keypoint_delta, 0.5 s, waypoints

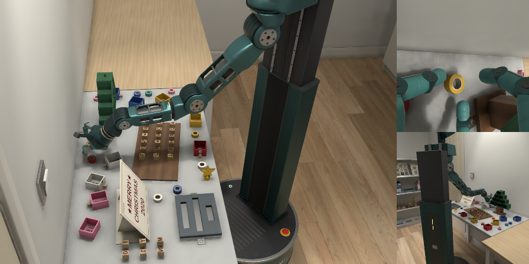R -379 1179 1329, -52 63 58, 43 -39 81, 49, tips 0 -33 152, 28 16 153, -29 16 152. Base. Camera 1228, 3 64 76, 100 -4 0

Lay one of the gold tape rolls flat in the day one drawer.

R492525521503497506495503492t500504500i496498500m504498500 B500500500
